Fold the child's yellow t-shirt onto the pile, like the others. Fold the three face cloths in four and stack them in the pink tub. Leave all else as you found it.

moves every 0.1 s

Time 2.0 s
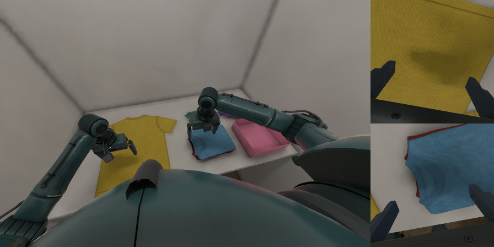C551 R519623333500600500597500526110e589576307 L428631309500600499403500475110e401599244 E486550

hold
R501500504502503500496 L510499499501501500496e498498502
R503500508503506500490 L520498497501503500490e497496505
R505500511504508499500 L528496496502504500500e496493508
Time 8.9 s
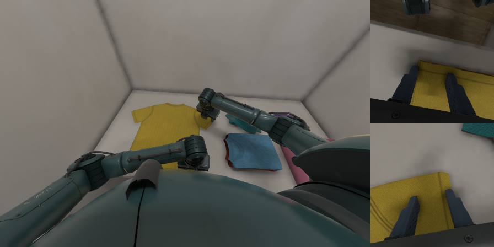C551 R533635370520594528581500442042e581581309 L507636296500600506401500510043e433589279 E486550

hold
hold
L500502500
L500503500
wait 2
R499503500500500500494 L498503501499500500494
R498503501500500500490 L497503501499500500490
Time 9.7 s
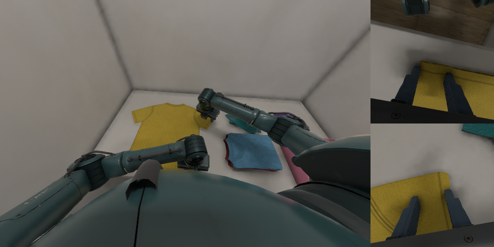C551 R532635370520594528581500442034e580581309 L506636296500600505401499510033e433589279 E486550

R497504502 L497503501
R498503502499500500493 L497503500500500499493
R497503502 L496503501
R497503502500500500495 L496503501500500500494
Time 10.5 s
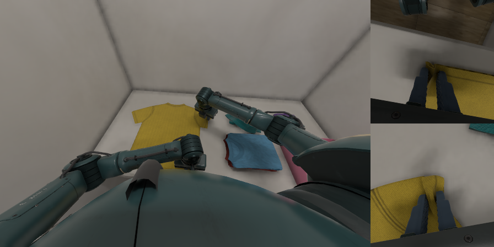C551 R530635372520594528581500441014e578581310 L504636297501600505401500510015e431589278 E486550

R497504502500500500493 L496503501500500500493
R498503501 L497504500
R498503501500500500495 L496504500
R498504501
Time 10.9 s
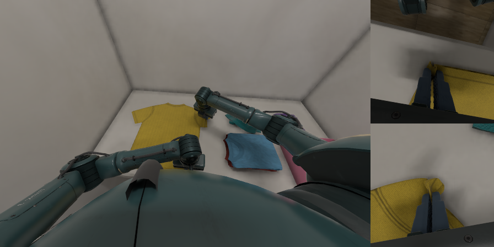C551 R529635373520594528581500441003e576581310 L503636297501600505401500511006e429589278 E486550

L496504500
hold
hold
hold
R499496500500496499500 L498501501500499499500
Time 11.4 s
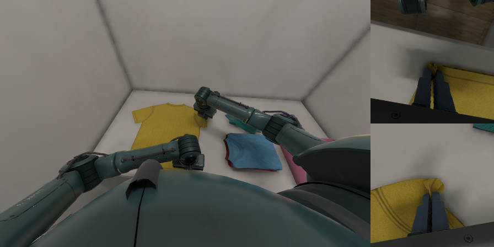C551 R529635373520594528581500441003e576581310 L502636297501600505401500511006e429589278 E486550

R497488500500493498500 L498498501499499498500
R496482501500493497500 L498496500499500497500
R494480501501493497500 L498494500500500497495
R491481501501492497500 L497494500500500497500
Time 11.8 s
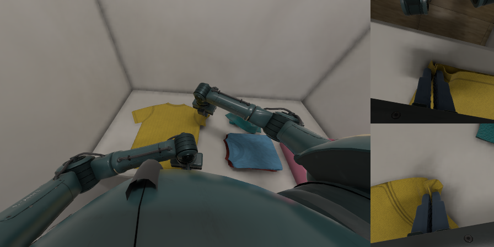C551 R527629373521593531586498450003e577578311 L502635297505600505401504510005e427589277 E486550

R489483501501492497500e496490508 L497494500500500497500
R487484501500492497500 L497494500500500496500
R486484501500492497500 L496494501499500497500
R484485501500492497500 L495494501499500497500
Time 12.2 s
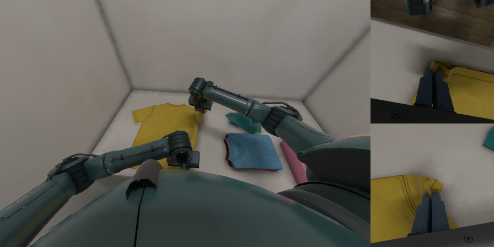C551 R522622373521592534592494460003e574575315 L500632297509599504401509510004e423589276 E486550

R482487502501492497500 L495495501500500497500
R481489502501492497500 L495496500500500496500
R480490502501492498500 L495496500
R479491501500492498500 L494497501499500497500
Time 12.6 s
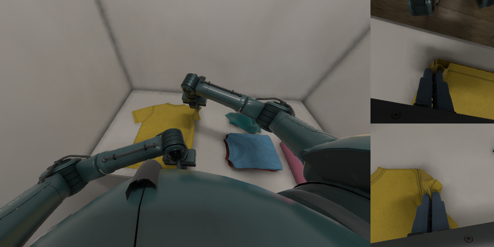C551 R514617374520590538595491471003e569573317 L498630297514599504401514510004e419589275 E486550

R478492502500492498500 L493497501500500497500
R478495502500493497500 L493497500500501496500
R478497502501493498500 L494498501500500497500e489497497
R486498501501495499500 L496499500499500498500
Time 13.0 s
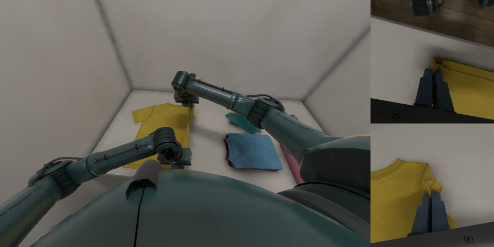C551 R505614375519590540597487481003e561571319 L495629297519598504402518510004e414588273 E486550

hold
hold
hold
hold
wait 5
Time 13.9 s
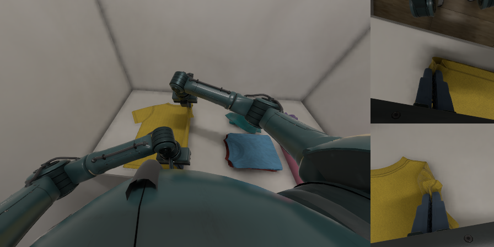C551 R503614375519589541598487483003e560571319 L495629297519598503402519510004e414588273 E486550

hold
R489503501499497499500 L496500501
R479505502499494498500 L491500501500500499500
R474506502500493498500 L488500501
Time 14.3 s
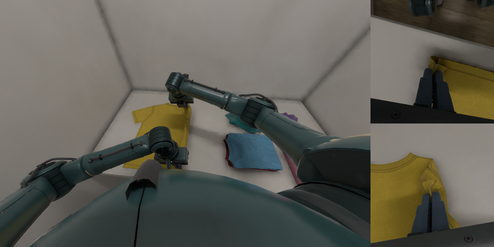C551 R498615375518589541598485488003e556571319 L492629297520598503402520510004e412587272 E486550

R476506503501493498500 L489500501500500498500
R479507502500492498500 L490500501
R479509502500492498500 L491500501
R481509502500493498500 L491501501500500499500
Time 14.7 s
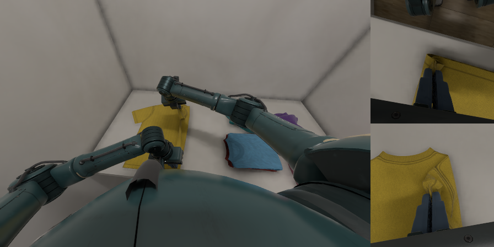C551 R489619376517589543598482499003e548571319 L488629298522598503403521510004e408587269 E486550

R483509502500493498500 L491501501
R485510501500492498500 L491501501500500499500
R486511501500491499500 L493501500500500498500
R487512501499491499500 L493503500
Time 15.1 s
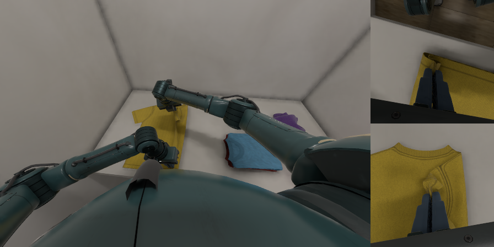C551 R482623377514588545597480511003e542571318 L484629298524597503403523510004e404586267 E486550

R488513501499492498500e490499499 L493504500499500499500
R488514500500491498500 L493506501499500499500
R490514501500491498500 L493507501500500499500
R491516501500492498500 L494507500500500498500
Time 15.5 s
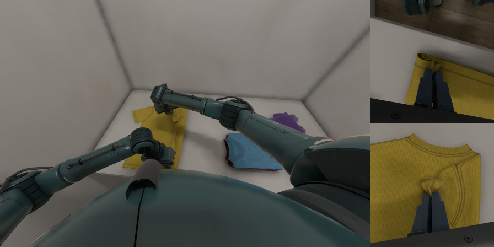C551 R477629377511588545595477523003e538571318 L482632298525597503404525510004e401587264 E486550

R492515500500492499500 L495507500
R496510500
L499502500
hold
hold
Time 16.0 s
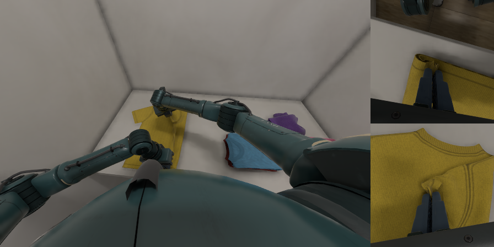C551 R476632377509588546593476528003e537573317 L480633298526597503404526509004e400587263 E486550

hold
R503498500 L505497499
R505497500 L509494499
R505497501 L510494499
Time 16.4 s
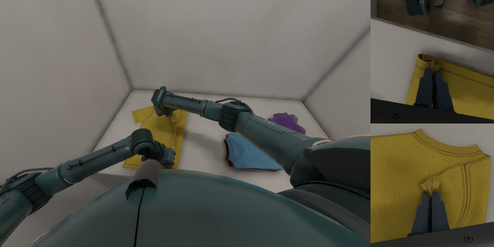C551 R477632377509588546593476528003e538573317 L483632298526597502404526509004e401587264 E486550

R504498501 L509496499
R503499500 L508498499
R502500499 L507500500
R502501499 L506501500
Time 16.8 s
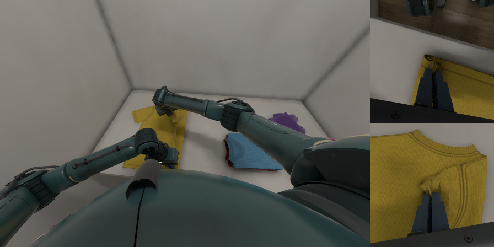C551 R478631377509588546593476528003e540573317 L486631298526597503404526509004e404588266 E486550

R502502500 L506503499
R502503500 L505505499
R501504500 L503506500
R501503500 L502504500
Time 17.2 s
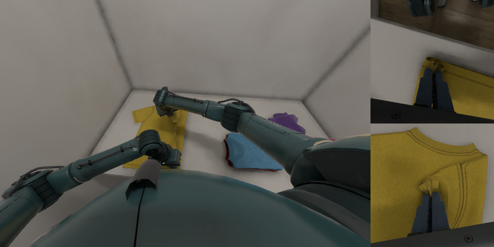C551 R479632377509588546593476528003e540573317 L488633298526597502404526509004e405589266 E486550

hold
hold
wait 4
R497500500500500502510 L497499500500500502510
R495499499500500504517 L494499500501500504516
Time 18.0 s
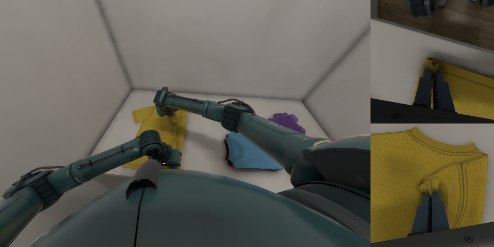C551 R479633377508588546593477528003e540574317 L487633298525597502404525509010e406589266 E486550

R495499498500500505500 L494499501501500505500
R495499498501500505517 L495499501501500506511
R496499499501499506500 L496499501500500506500
R497500500501499506500 L497499500500500505500
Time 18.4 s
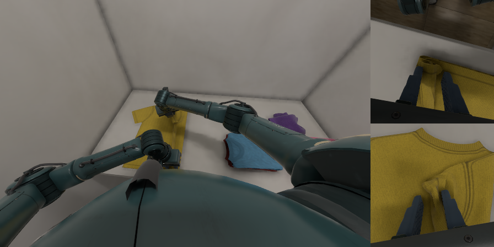C551 R477632376501588547595484528030e543575317 L485632298517598504402517510030e407588268 E486550

R498500500500500505500 L498501500500500505500
R498501500500500504500 L499501500501500505500
R499501500500500503500
hold
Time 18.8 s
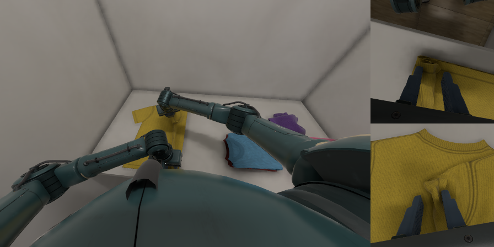C551 R476632376495588547595490528030e545576316 L485633298511599504401510510030e409587270 E486550

hold
hold
R503496496501505501495 L502501501500500502500
R506493493501510503490 L505501501500500504500
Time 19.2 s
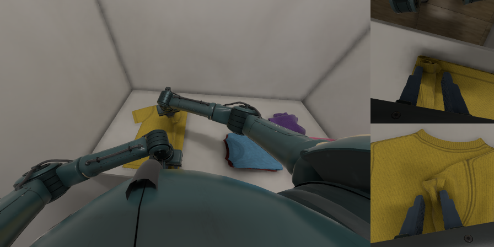C551 R477631375496588548597491523020e546576316 L485633298509600504401508510030e410587270 E486550

R509493491501512504500 L507500500501500505500
R510496491501511503500e510501500 L507500500501500505500
R511498490501509502500 L507500500500500504500
R513499491501507502497 L506500501500500504500
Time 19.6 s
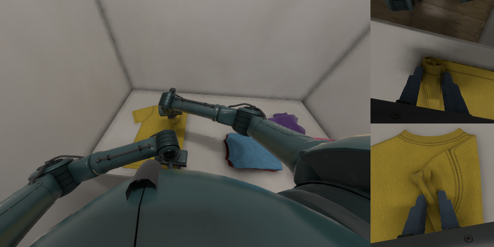C551 R481630371500587550600496509016e550577316 L488633298502600505401502510030e415587274 E486550

R515501491500506502500
R516502491500505503500
R518502492500505502500
R518503492501505502500
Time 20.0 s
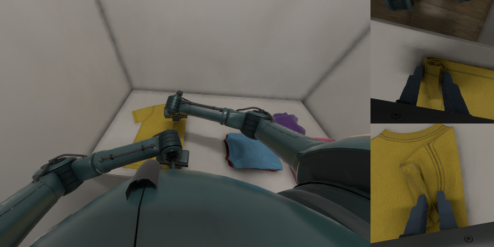C551 R488630368500587550600499502017e558580314 L489633298501600505401500510030e417587275 E486550

R511502495
hold
R500500500499500500497
R500500500499500500508
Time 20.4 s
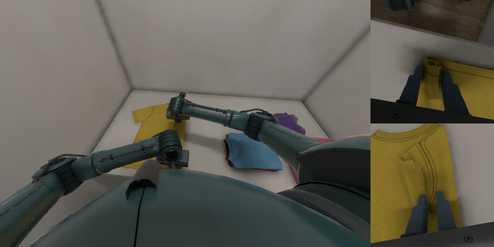C551 R490631366500587550600500499014e561581314 L489633298501600505401500510030e417587275 E486550

R500499501500500500500
hold
R500500500
hold
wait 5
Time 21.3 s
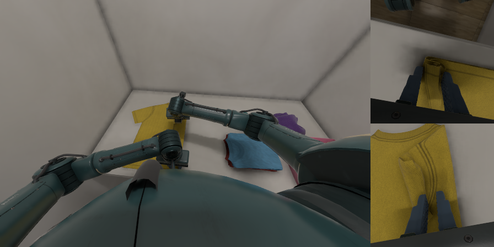C551 R490631367500587550600500499015e561581314 L489633298501600505401500510030e417587275 E486550

R502502500498498500500 L498501499500500500506
R504504500495495500500 L496501498500500500512
R504504500494494500500 L494501498
R502503500495495500500 L494501498
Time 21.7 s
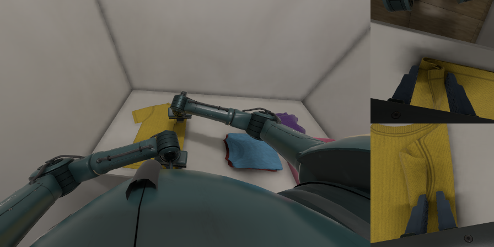C551 R492632367498589545600500505015e562580314 L487633298501600505401500510042e415587274 E486550

R500503500497496500500 L493501499500500501500
R498502500500497500500 L492501501500500502500e496495502
R496501500501497500500 L492501501500500503500
R494501500501497500500 L491500501500500503500
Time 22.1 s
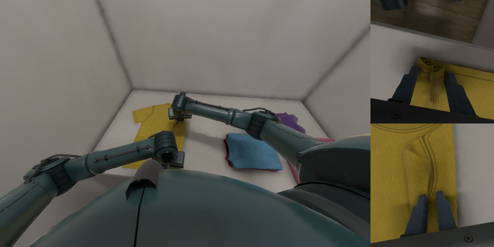C551 R491633367495590543599500510014e563580314 L484634298498600505401497510042e413586274 E486550

R492501501501498500500 L491500501500500502500
R489501501502498500500 L491501501501500502500
R487501500502498500500 L490501501501500503500
R486500500501498500500 L490500501500500503500
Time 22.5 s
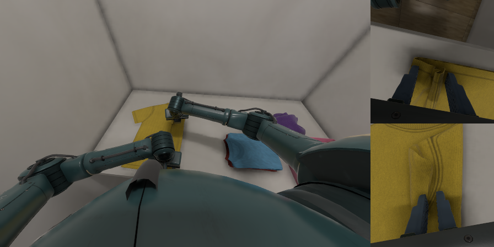C551 R487633367494589545599500513014e560580314 L480634298495600506401494510042e411585274 E486550

R483500501501497500500 L490500501500500502500
R482500501 L490501501500500502500
R489500500501499500500 L493501501
hold
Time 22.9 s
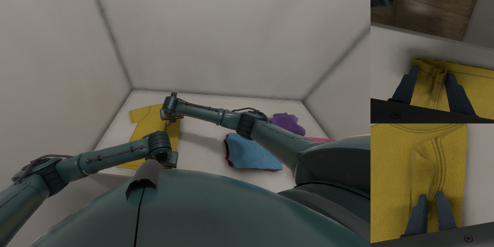C551 R481633367493588546599499516014e554580314 L476634298492599506401491510042e409584273 E486550

hold
hold
hold
R500494500 L502492501501500499500
R501488499 L503485501
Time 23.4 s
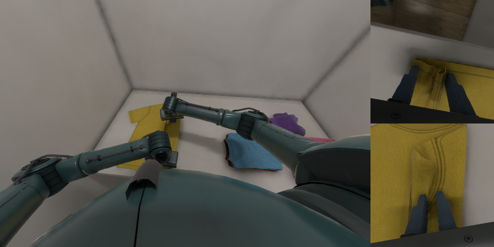C551 R481632367493588546599499516014e554580314 L476633299492600506401492510042e409584273 E486550

R502484499e506492505 L502482502501500499500
R504485499 L502483503501500498500
R505485499500500500500 L502484503502500498500
R506486498 L501486505502500498500
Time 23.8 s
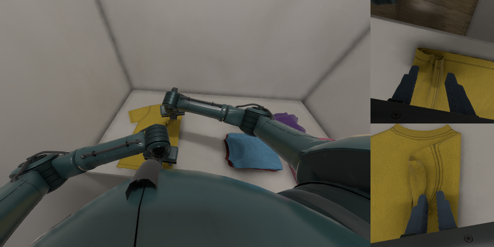C551 R482626366493588546599500516015e557577316 L477625300495599509401494510042e409582275 E486550

R511486495499500500500 L499487509503498498500
R518486492498500500503 L496487514505496499497
R526485487497500500500 L493488519506495499500
R533485483497500499500 L490488525506496498500
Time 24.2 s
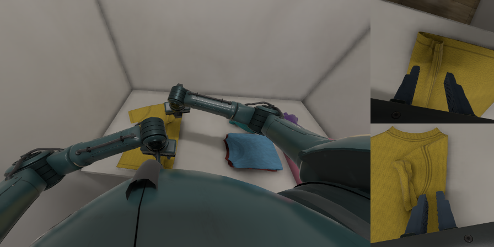C551 R490619363493589544599500516015e565576316 L476620305496599515400496505039e407580276 E486550

R537486480497500499500 L486488530506496498500
R539487477497500500504 L484489534506495499497e490487502
R538488475497500500500 L483491536506495499500
R534490474497500499500 L481492537507496499500
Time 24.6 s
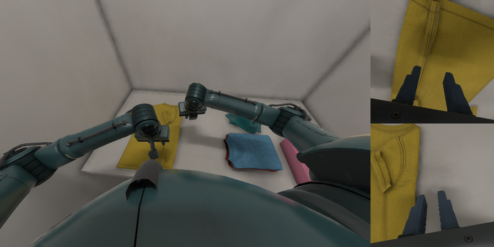C551 R506614353493591541599500516019e581574312 L469616319497597523400498498036e403575276 E486550

R524493475497500499500 L480494535507496498500
R516496477497500499500e517495494 L480495535506495498497
R507498479497500499500e508497497 L480498533506494500500
R501499480497500499503e502500499 L479499532506494501500
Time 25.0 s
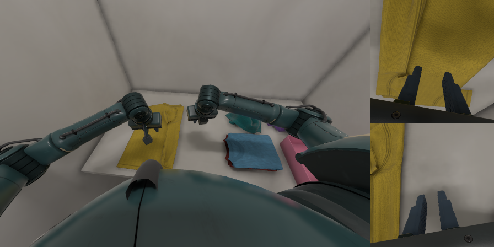C551 R513611344494593537599500516019e589572309 L461614334497595531400500491033e401573276 E486550

R497500479 L476500531506493501500
R496501479498500500500 L475501530506493501497
R496501478498500500500 L474502531506493502500
R496501478 L473503531505493502500
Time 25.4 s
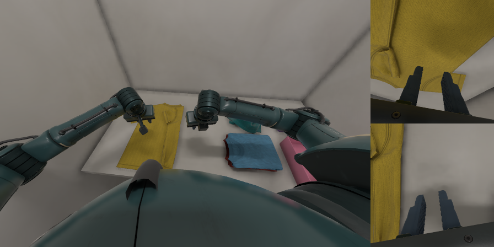C551 R512611334494594535599500516022e589574309 L450614347491592539402499481030e400571276 E486550

R495500477498500500500 L471504531505493501500
R493500477498500499503 L470505531506493501497e498495501
R491500476498500499500 L469506531506493501500
R491501476498500500503 L467507532506493501500
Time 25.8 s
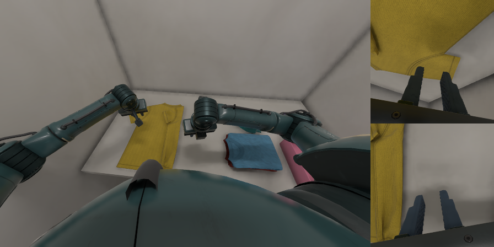C551 R509611325495594532599500516025e585577309 L437617361485588544405499470027e400570277 E486550

R489501475 L466509533506493501500
R489500477499500500500e485502506 L468509530505494501500
R493500486e490497506 L480505518503496501500
R497500495
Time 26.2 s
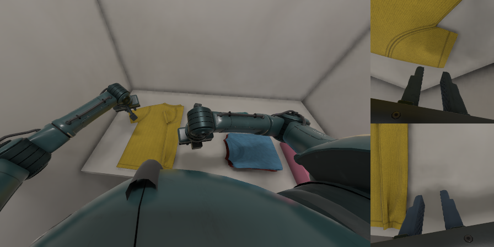C551 R506611316495595531599500516026e580578310 L425620372480585548408500462027e402570278 E486550

L501500500
hold
hold
L500500500
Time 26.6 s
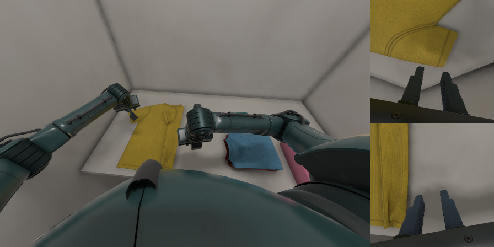C551 R505611315495595531599500516026e580578310 L425620372480585549408500462027e402570278 E486550

R492500499e491497505 L500501500
R477501496e476492514 L499502501499500500500
R466501494500499500500e465487520 L498504501
R464502494500498500500e463484519 L498504501498500499500
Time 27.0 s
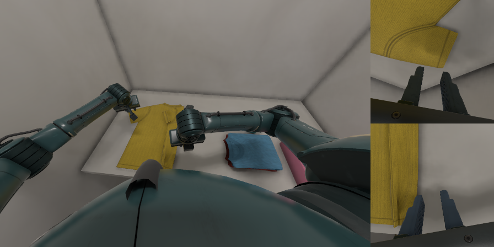C551 R497612314495595531599500517026e572575315 L424621373480585548408500462027e403570279 E486550

R464503495501498500500e463487514 L499504501
R465503495501498500500e464495507 L499503502498499499500
R466504494501498500500e465502502 L498505501498499499500
R467505494e467503500 L498504501498500499500
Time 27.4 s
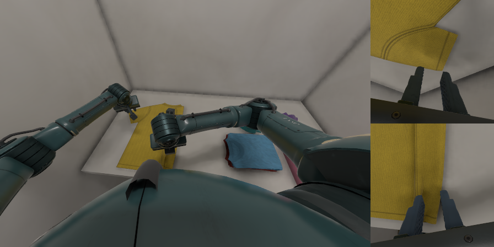C551 R482613312494595532598499520026e556572319 L423623373481587545408500461027e404570280 E486550

R467505495500498501500 L498504501498500499500
R468504496501498501500 L498504501
R469505495501498500500 L499504501499499499500
R469506495501498500500 L498504501498499499500
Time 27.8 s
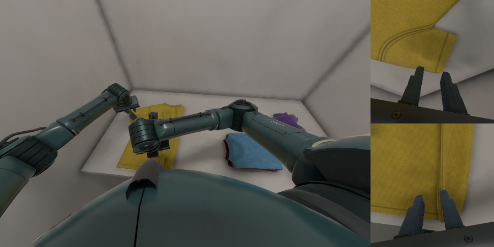C551 R468615309493594533598499522026e542573317 L423624373482588543408500460027e405570280 E486550

R470506495500498501500 L498504501498500499500
R471506496500498501500 L498504501498500500500
R471507496 L499504501498500500500
R472507496501499500500 L498504501498500499500
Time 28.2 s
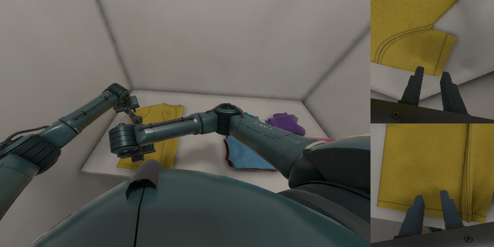C551 R456618307492594533597500524026e531574314 L422626374482590540408500460027e407570281 E486550

R474507496501499500500 L498504501498499499500
R473508496500499501500e478497492 L498504501
R474510496500499501500 L499503501499500499500
R474510497500499500500 L498504501498500499500
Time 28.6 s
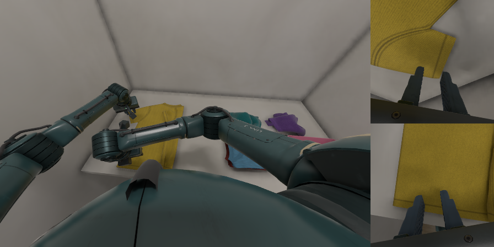C551 R444622306491594533597500526026e521573310 L421628374483591538409500460027e408570282 E486550

R476511497500499500500 L498504501
R476511497500499501500 L499504501498499500500
R477512496500498501500 L499504501498499499500
R477512497 L499503501498500499500
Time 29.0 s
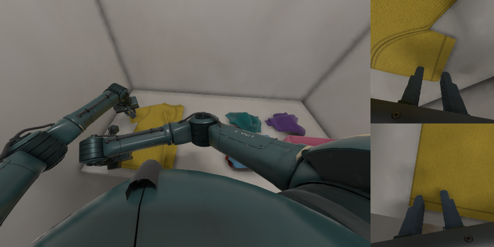C551 R435626305491594533596500527026e512574304 L421629375484592536409500459027e410569284 E486550

R483510498 L498503501
R491505499
hold
hold
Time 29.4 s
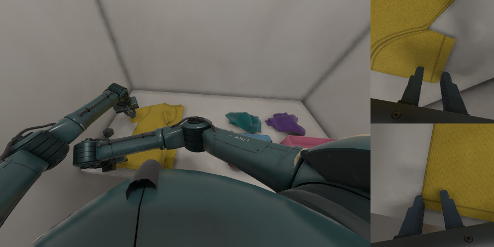C551 R429629304490594533596500528026e508574301 L420630375484593534409500459027e411569284 E486550

hold
hold
Le497493502
hold
Le497490503
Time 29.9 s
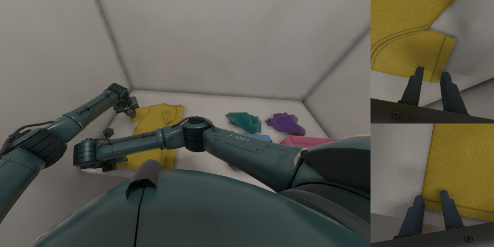C551 R429629304490594533596500528026e508574301 L420630375484592535409500459027e410568284 E486550

hold
Re498492504
Re497487507
R497504501 L500504500
